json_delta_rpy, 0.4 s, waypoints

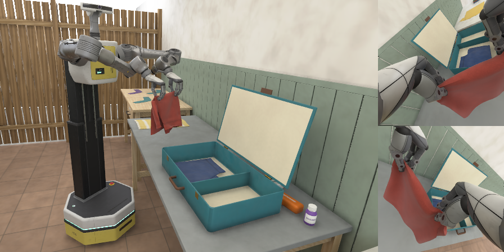R 572 16 386, 6 3 -100, 92 39 7, 3, tips 16 35 134, 26 54 136, 5 55 136, -11 51 130. L 578 193 386, 7 1 -100, -100 -1 -7, 2, tips 16 -34 134, 25 -52 135, 6 -53 136, -12 -53 133. Base. Camera 1449 -1189 685, -46 84 -30, 87 49 5

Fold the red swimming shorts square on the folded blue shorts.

{"right": {"position": {"x": 5.1, "y": -6.7, "z": 3.1}, "rotation": {"roll": 0.0, "pitch": 0.1, "yaw": 1.5}, "grip": 0.01, "thumb": {"thumb_x": 6.4, "thumb_y": 46.0, "thumb_z": -24.3}, "index": {"index_x": -8.1, "index_y": -27.3, "index_z": -14.5}, "middle": {"middle_x": -0.1, "middle_y": -14.5, "middle_z": -8.6}, "ring": {"ring_x": 0.3, "ring_y": -4.4, "ring_z": -2.2}}, "left": {"position": {"x": 0.1, "y": -5.5, "z": 3.0}, "rotation": {"roll": 0.0, "pitch": 0.1, "yaw": 1.5}, "grip": 0.00, "thumb": {"thumb_x": 7.0, "thumb_y": -46.6, "thumb_z": -23.7}, "index": {"index_x": -6.7, "index_y": 24.4, "index_z": -13.4}, "middle": {"middle_x": -1.5, "middle_y": 14.8, "middle_z": -8.7}, "ring": {"ring_x": 0.1, "ring_y": 1.8, "ring_z": -0.8}}}
